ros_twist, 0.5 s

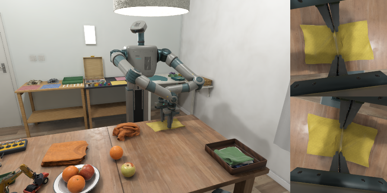R 536 102 19, -12 -1 -99, -8 100 0, 4. L 416 94 18, 12 1 -99, 8 -100 0, 3. Base. Camera 1727 -478 712, -91 28 -32, 30 96 0

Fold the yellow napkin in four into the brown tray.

right_twist: {linear: {x: 0.001, y: 0.000, z: 0.066}, angular: {x: 0.00, y: 0.02, z: 0.00}}
right_gripper: {position: 0.005}
left_twist: {linear: {x: 0.002, y: -0.001, z: 0.065}, angular: {x: 0.00, y: 0.00, z: 0.00}}
left_gripper: {position: 0.006}
cmd_vel: {linear: {x: 0.000, y: 0.000}, angular: {z: 0.000}}
